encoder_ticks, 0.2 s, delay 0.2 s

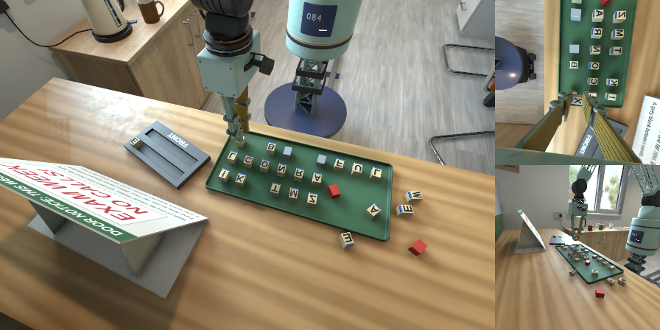R joints 7 47 109 1 25 -93, 765 -89 88, 0 0 -100, 100 -8 0, 27. Torso joints 156. Camera 1179 107 592, -51 -23 -83, -33 94 -5
2128,2581,3283,2055,2329,992,27,156

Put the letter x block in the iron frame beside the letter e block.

2214,2611,3185,2047,2397,983,17,155
